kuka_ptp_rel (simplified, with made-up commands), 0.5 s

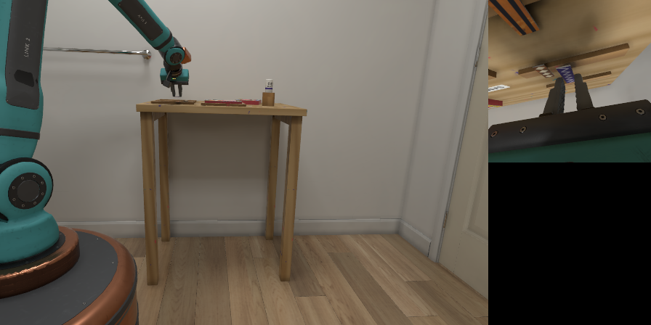R joints 8 7 112 45 28 -62, 826 -30 840, 66 24 -71, -34 94 1, 17. Camera -444 -681 869, 94 25 -23, 26 -96 3

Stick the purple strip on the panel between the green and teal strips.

PTP_REL {A1 -0.37, A2 -0.01, A3 -2.54, A4 -40.62, A5 -5.85, A6 54.86}
GRIP(14.0)
